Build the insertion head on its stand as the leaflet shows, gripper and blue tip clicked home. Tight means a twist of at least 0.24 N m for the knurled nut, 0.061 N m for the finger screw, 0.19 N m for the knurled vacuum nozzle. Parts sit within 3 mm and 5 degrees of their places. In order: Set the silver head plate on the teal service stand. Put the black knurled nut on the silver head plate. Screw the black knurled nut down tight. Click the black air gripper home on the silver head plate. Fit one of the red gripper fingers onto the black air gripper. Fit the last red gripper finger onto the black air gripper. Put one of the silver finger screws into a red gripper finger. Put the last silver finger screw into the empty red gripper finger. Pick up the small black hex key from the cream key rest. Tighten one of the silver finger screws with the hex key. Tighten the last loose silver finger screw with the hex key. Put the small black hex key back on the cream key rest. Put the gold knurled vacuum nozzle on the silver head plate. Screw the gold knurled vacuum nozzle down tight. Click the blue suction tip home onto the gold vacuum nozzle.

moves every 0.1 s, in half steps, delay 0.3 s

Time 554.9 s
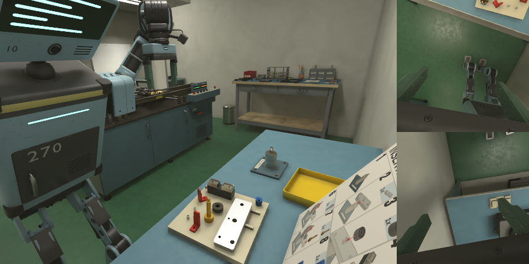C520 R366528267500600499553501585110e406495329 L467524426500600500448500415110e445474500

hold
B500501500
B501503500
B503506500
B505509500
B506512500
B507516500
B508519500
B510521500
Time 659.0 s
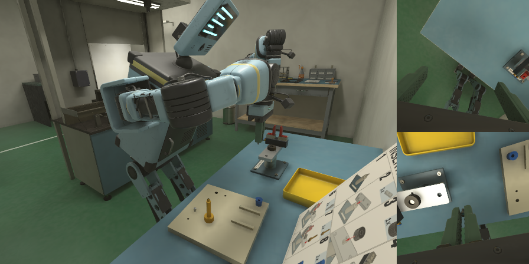C520 R551569414500600500444500417007e495523362 L584539500500600500485500401110e574515570

R581476567
R577482565501502498500
R567504555
R554532542499502497500
R532550524
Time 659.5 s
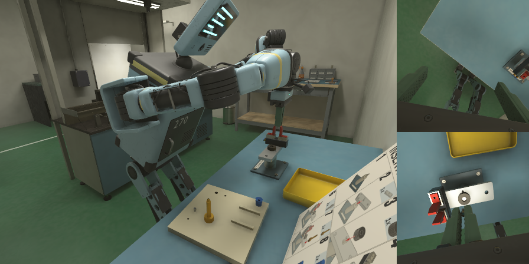C520 R573562433499600500443499418007e513519387 L584539500500600500485500401110e574515570

R513552506
R504534498
hold
hold
hold
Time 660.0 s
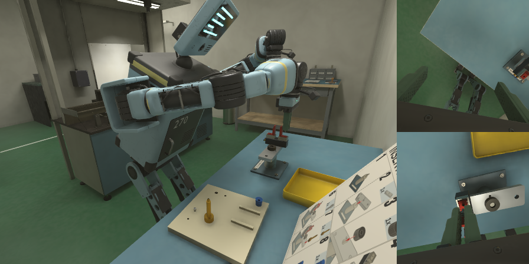C520 R581572439500600500442500419007e518524396 L584539500500600500485500401110e574515570

R498506499
R498510499
R498510499
R500508500
R500506500
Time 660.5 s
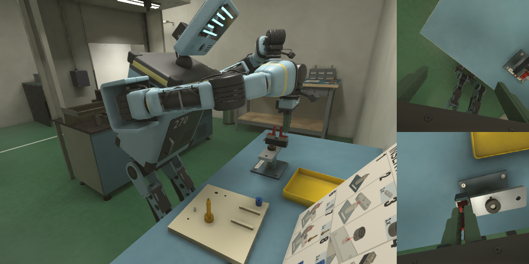C520 R581574439500600500442500419007e517525395 L584539500500600500485500401110e574515570

R500506500
R500506500
R500506500
hold
hold
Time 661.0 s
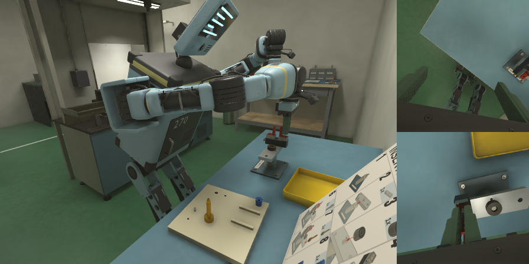C520 R581576439500600500442500419007e517526395 L584539500500600500485500401110e574515570

hold
R500506500
R500512500
R500510500
hold
hold
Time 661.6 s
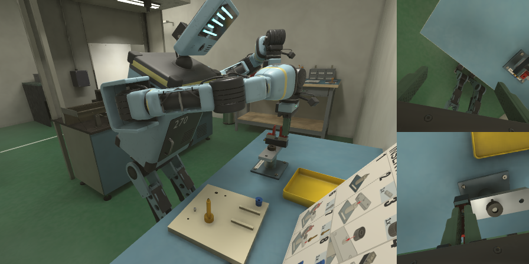C520 R581577439500600500442500418007e518527395 L584539500500600500485500401110e574515570

hold
R500502500500500500512
hold
hold
hold
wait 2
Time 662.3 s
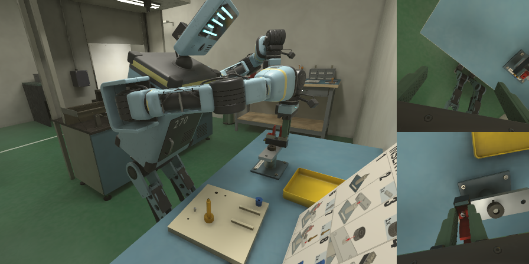C520 R581578439500600500442500418019e518527395 L584539500500600500485500401110e574515570

R498470499
R492444493
R469440474
R445456455500498500500
R430484441
R423510437
R421522438501498503500
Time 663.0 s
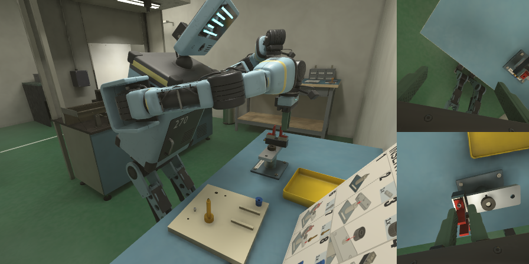C520 R576567436500600500442500418019e513521387 L584539500500600500485500401110e574515570

R419522437501496503500e437510415
R420522435e433506422
R420522435500498500503
R420524435
R420524435499498502500
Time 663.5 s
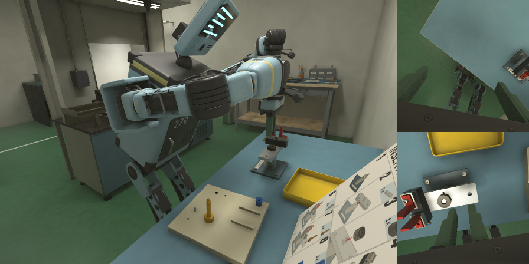C520 R555570419500600500444500417019e497523363 L584539500500600500485500401110e574515570

R420522435
R419522437499498502500
R419522437
R420522435499498502500
R422522436499496502500
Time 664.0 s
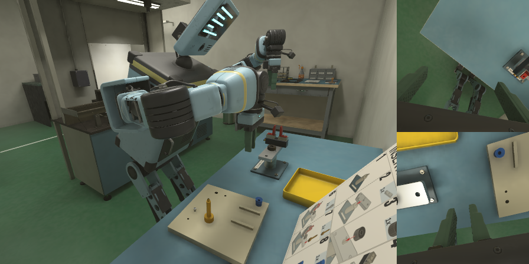C520 R533576401501600500446500416022e474528347 L584539500500600500485500401110e574515570

R421522438e392512474
R421522438502498501500e387510483
R422520436500498500503
R425526438
R431532444499498502500
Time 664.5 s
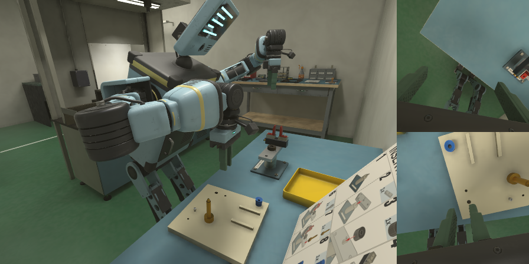C520 R511582384500600500448500415022e445532338 L584539500500600500485500401110e574515570

R448544459
R464556474
R482558484
R492552493
R499530497
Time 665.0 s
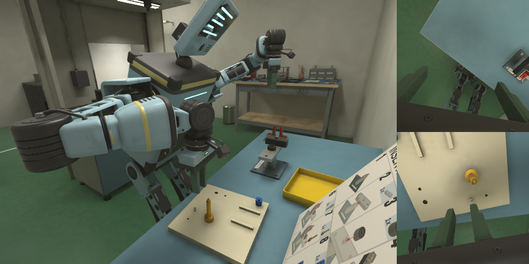C520 R494592370500600500449500414025e421537340 L584539500500600500485500401110e574515570

R500510500
hold
hold
R500504500
R500510500
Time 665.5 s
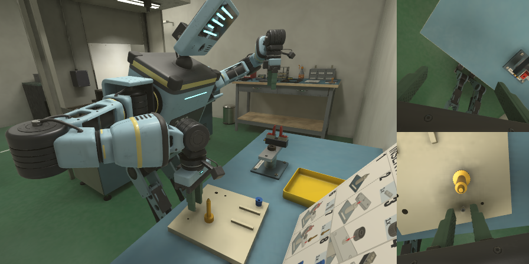C520 R492601368500600500449500414025e420539340 L584539500500600500485500401110e574515570

R500514500
R500512500
R500510500
R500510500
hold
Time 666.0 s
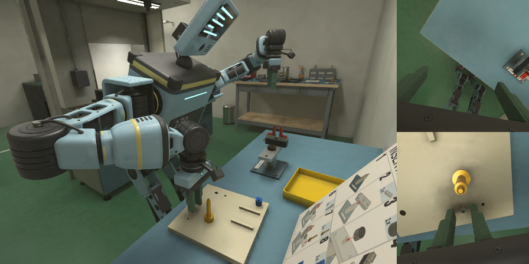C520 R492603368500600500449500414025e420540340 L584539500500600500485500401110e574515570

hold
hold
R500500500500500500496
hold
R500500500500500500496
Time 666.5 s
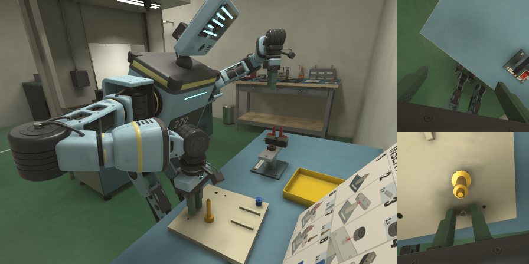C520 R492604368500600500449500414025e420541340 L584539500500600500485500401110e574515570

hold
R500500500500500500496
hold
R500500500500500500497
hold
